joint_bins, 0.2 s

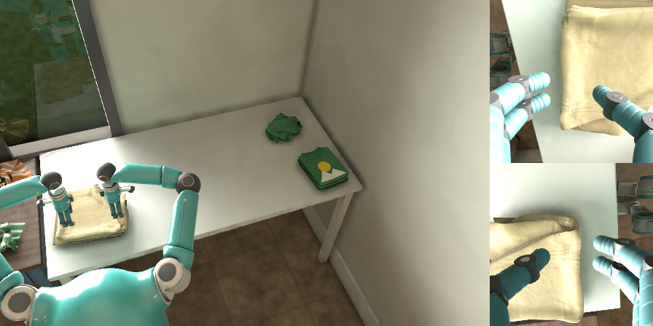R joints 124 51 -74 100 -73 94 77, 468 -47 197, 0 0 -100, -100 -1 0, 42, tips 0 -30 146, 12 29 146, -12 29 147. L joints 137 67 -95 108 -66 84 66, 467 143 194, 0 1 -100, 100 1 0, 42, tips 0 30 146, 12 -29 147, -12 -29 147. Torso joints 400. Base. Camera -561 -292 1608, 63 -17 -76, -21 -98 4

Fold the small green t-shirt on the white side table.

128 128 128 127 128 128 127 86 128 128 128 128 128 128 128 128 128 128 127 128 127 128 128 128 84 128 128 128 128 128 128 128 128 128 128 133 110 129
